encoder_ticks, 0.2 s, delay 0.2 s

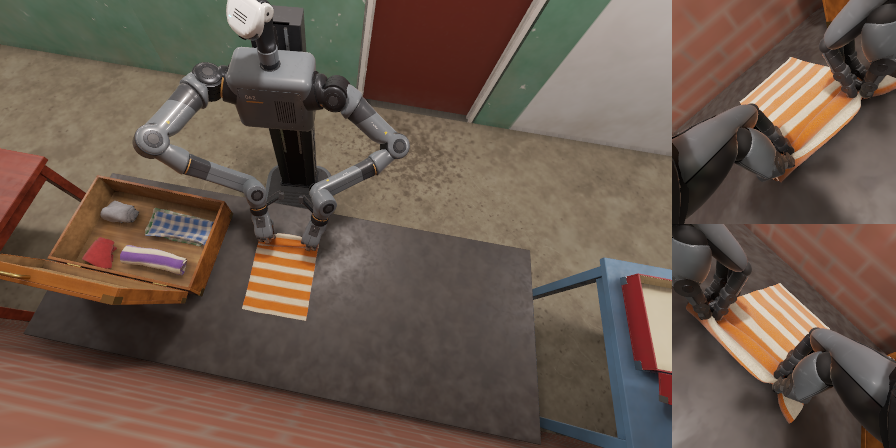R joints 86 45 -114 118 29 -54 116, 492 8 801, -6 7 -100, 99 14 -5, 0, tips 17 35 124, 24 52 125, 6 50 125, -13 48 121. L joints 20 61 -47 124 32 -58 50, 504 159 801, -8 -7 -99, -96 27 6, 0, tips 17 -36 123, 24 -50 125, 6 -52 124, -13 -48 121. Torso joints 618. Base. Camera 928 272 1999, -39 -1 -92, -8 100 3
3027,2557,747,3394,2375,1428,3366,0,17,35,124,24,52,125,6,50,125,-13,48,121,2271,2739,1512,3455,2412,1385,2621,0,17,-36,123,24,-50,125,6,-52,124,-13,-48,121,618,0,0,2048

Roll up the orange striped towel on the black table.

3102,2538,759,3295,2728,1562,3148,0,23,79,100,22,24,111,6,37,117,-12,47,121,2430,2685,1498,3323,2664,1257,2532,0,23,-76,101,22,-24,111,6,-41,118,-13,-48,121,618,0,0,2048
